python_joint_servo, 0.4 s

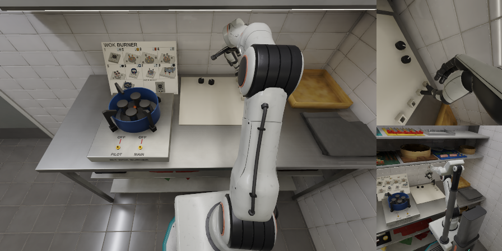R joints 9 33 76 -35 33 -16, 824 -194 182, 5 -49 -87, 99 11 0, 29, tips 22 41 176, 34 92 178, 9 91 178, -14 57 94, -30 55 85. Torso joints 512. Base. Camera 17 149 711, 60 -6 -80, -10 -100 0
arm.servo_j([0.164, 0.576, 1.328, -0.613, 0.583, -0.274])
arm.gripper.move(0.029)
arm.move_thumb(0.022, 0.041, 0.176)
arm.move_index(0.034, 0.092, 0.178)
arm.move_middle(0.009, 0.091, 0.178)
arm.move_ring(-0.014, 0.057, 0.094)
arm.move_little(-0.030, 0.055, 0.085)
torso.move(0.512)
base.move(0.000, 0.000, 0.000)

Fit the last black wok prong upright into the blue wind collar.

arm.servo_j([0.203, 0.719, 1.138, -0.793, 0.728, -0.091])
arm.move_thumb(0.022, 0.042, 0.177)
arm.move_little(-0.030, 0.056, 0.085)
